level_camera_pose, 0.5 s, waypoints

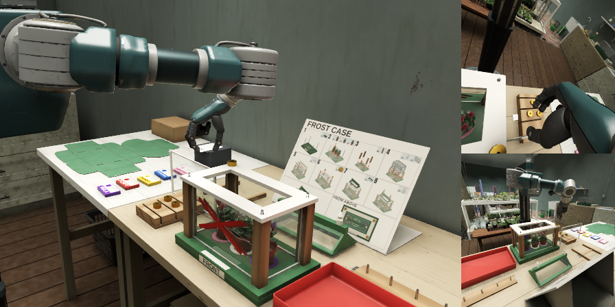R -63 325 1072, 1 100 1, -100 1 -8, 35, tips 15 22 124, 24 72 125, 6 72 125, -10 40 66, -21 39 60. Base. Camera 565, 0 30 95, 100 -1 0
R484581518501600501400501492035t500500500i500500500m500500500r500500500l500500500 B500500500

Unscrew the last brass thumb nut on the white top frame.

R502582512501600500426501568034t500499500r500500499
